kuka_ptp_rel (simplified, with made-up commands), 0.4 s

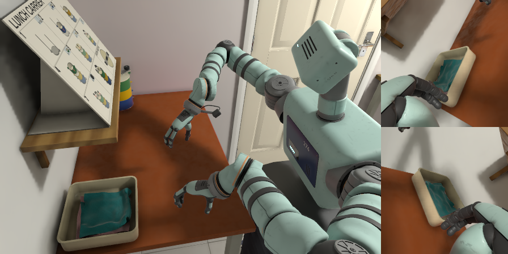R joints 83 89 -65 137 81 -63 66, 462 -188 152, 11 0 -99, 86 51 10, 60, tips 13 3 104, 18 75 105, 4 75 105. L joints 115 68 -95 138 74 -72 103, 449 89 152, 11 0 -99, -90 43 -10, 60, tips 13 -3 104, 18 -76 105, 3 -76 105. Torso joints 175. Base. Camera 527 540 753, -12 -80 -59, -99 14 1

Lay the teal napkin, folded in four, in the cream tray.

R: PTP_REL {A1 0.07, A2 0.44, A3 0.06, A4 0.12, A5 0.76, A6 0.15, A7 -0.64}
R: GRIP(59.5)
L: PTP_REL {A1 0.29, A2 0.21, A3 0.06, A4 0.34, A5 0.84, A6 -0.02, A7 -0.07}
L: GRIP(60.6)
